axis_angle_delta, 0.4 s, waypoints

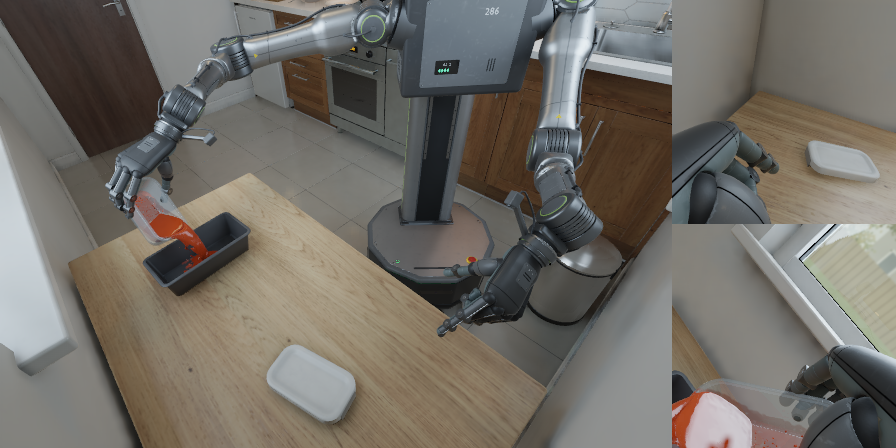R 586 -817 191, 20 -33 -92, 87 -37 32, 76, tips 18 11 148, 24 108 151, 5 101 150, -15 101 145, -32 100 132. L 810 -148 121, -19 -70 -68, -97 26 0, 83, tips 18 13 147, 18 -124 148, 8 -52 88, -12 -48 79, -25 -47 71. Camera 1202 -302 680, -73 -8 -67, -5 100 -7

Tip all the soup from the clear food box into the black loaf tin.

right position: 0.2 1.8 0.7; rotation: -0.99 0.12 0.01 13.2; gripper: 6.1; thumb: 0.0 2.4 -0.2; index: 0.0 -0.7 0.1; middle: 0.0 -1.9 -0.4; ring: 0.0 -0.3 0.0; little: -0.1 0.4 -0.1
left position: 0.0 0.0 0.0; gripper: 8.2; thumb: 0.0 0.0 0.0; index: 0.0 0.0 0.0; middle: 0.0 -0.1 -0.1; ring: 0.0 0.0 0.0; little: 0.0 0.0 0.0
